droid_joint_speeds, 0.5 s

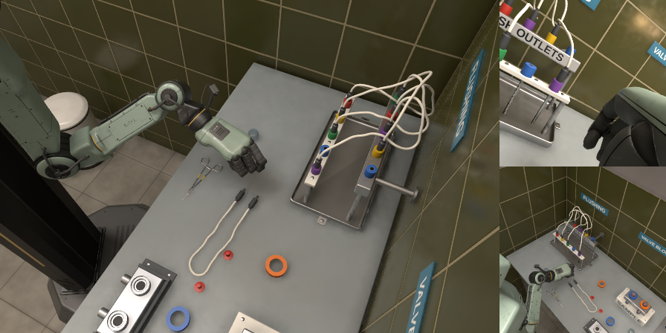R joints -12 -6 124 -45 -76 51, 559 -51 954, 35 -22 -91, 65 -64 40, 16, tips 22 32 129, 23 81 131, 8 52 90, -13 48 80. Torso joints 678. Base. Camera 521 -584 1770, 4 55 -83, 100 -7 0

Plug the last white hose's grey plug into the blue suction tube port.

[0.16, -0.11, 0.06, 0.21, -0.46, 0.87, 0.87, 0.000, 0.000, 0.000, 0.000, 0.000, 0.000, 0.000, 0.000, 0.000, 0.000, 0.000, 0.000, 0.000, 0.000, 0.000, 0.000]
